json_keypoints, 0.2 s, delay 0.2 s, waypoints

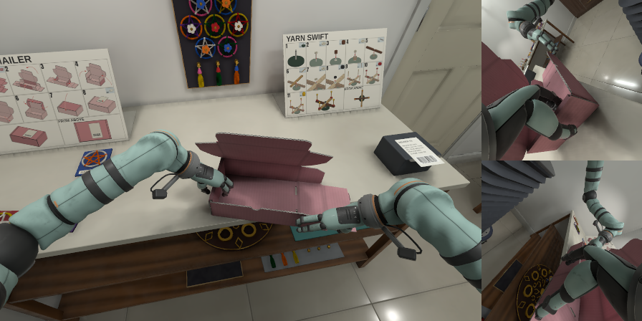R 429 -187 826, 27 14 -95, 0 99 14, 81, tips 13 -11 103, 18 88 105, 3 90 105. L 536 65 826, 23 -3 -97, 6 100 -1, 31, tips 13 -18 105, 18 -61 106, 4 -61 105. Base. Head 0 35. Camera 178 -1 1317, 69 0 -72, 0 -100 0
{"right": {"points": [396.9, -202.9, 940.5, 428.9, -236.5, 819.0, 428.7, -136.9, 833.0], "thumb": [13.0, -10.8, 103.2], "index": [18.0, 88.4, 104.5], "middle": [3.5, 89.7, 105.4]}, "left": {"points": [508.8, 68.3, 942.7, 537.7, 90.4, 825.6, 534.6, 39.9, 826.2], "thumb": [12.8, -17.8, 104.8], "index": [17.9, -61.4, 105.6], "middle": [3.6, -60.7, 105.4]}, "base": [0.0, 0.0, 0.000], "head": [-0.002, 0.616]}

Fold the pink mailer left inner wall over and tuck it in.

{"right": {"points": [397.9, -201.9, 941.2, 429.1, -235.9, 819.6, 428.3, -136.3, 833.1], "thumb": [13.0, -10.8, 102.7], "index": [18.3, 89.6, 103.9], "middle": [3.4, 89.9, 105.3]}, "left": {"points": [507.4, 69.7, 932.4, 541.9, 83.7, 816.8, 536.1, 46.3, 816.8], "thumb": [13.2, -30.1, 101.9], "index": [17.4, -51.9, 103.7], "middle": [3.7, -56.1, 104.1]}, "base": [0.1, 0.6, -0.001]}
